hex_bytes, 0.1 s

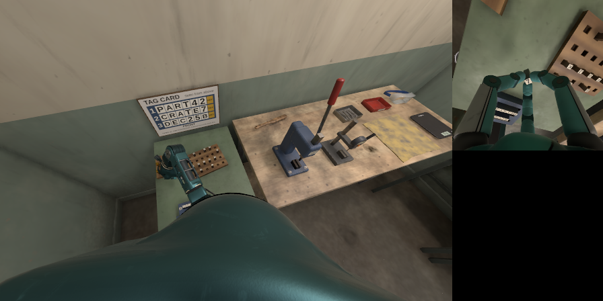R -264 767 323, 5 100 8, 93 -8 35, 10, tips 0 -14 152, 11 7 152, -12 7 153. Base. Camera 858, 0 84 54, 100 0 0

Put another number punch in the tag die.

6F38677CA8057D3971FFF800800800800800800800800800800800800
